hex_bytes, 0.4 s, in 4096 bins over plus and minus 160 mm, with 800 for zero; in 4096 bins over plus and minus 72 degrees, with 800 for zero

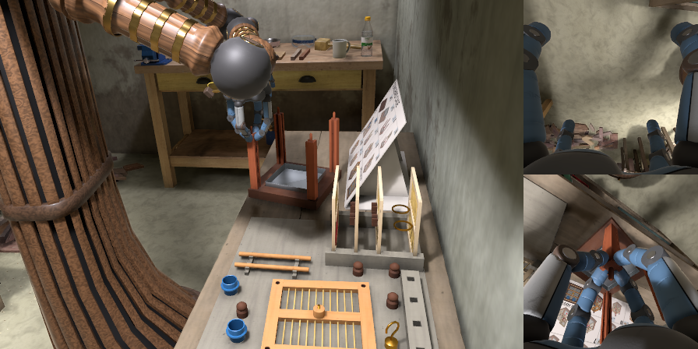R -60 466 1222, 2 100 0, 41 -1 91, 15, tips 0 -18 177, 18 1 177, 0 17 178, -17 0 178. L -72 568 2072, 0 100 0, 62 0 -79, 195, tips 0 110 179, 110 0 179, 0 -110 179, -110 0 179. Camera 673, -3 44 90, 100 7 0

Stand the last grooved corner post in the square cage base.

7FD8077F27FC7FE800FF8800800800800800800800800800800800800800800800800800800000800800800800800800800800800800800800
